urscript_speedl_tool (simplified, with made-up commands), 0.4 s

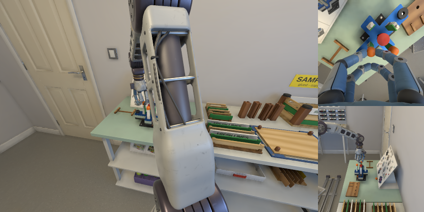R -111 348 621, 1 100 0, 57 0 -82, 15, tips 19 -15 146, 18 16 146, -18 5 142, -18 -5 142. Base. Head -52 31. Camera 511, 0 51 86, 100 0 0

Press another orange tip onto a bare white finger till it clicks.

speedl(in_tool([0.001, -0.001, 0.012, 0.00, 0.00, 0.00]), a=5)
rq_move(254)
set_thumb([0.000, 0.000, 0.000])
set_index([0.000, 0.004, 0.004])
set_middle([0.000, 0.003, 0.002])
set_ring([0.000, 0.000, 0.004])
set_base([0.000, 0.000, 0.000])
set_head([0.00, 0.00])
